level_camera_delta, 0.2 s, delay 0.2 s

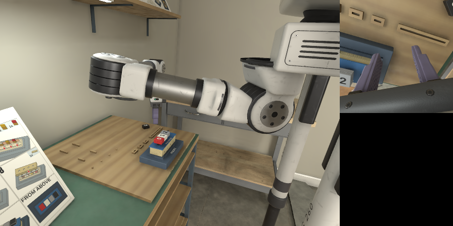R -50 335 802, 1 100 -1, -14 1 99, 48. Base. Camera 450, 2 36 93, 100 -5 0

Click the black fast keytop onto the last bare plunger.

R465519575501594501500 B500500500
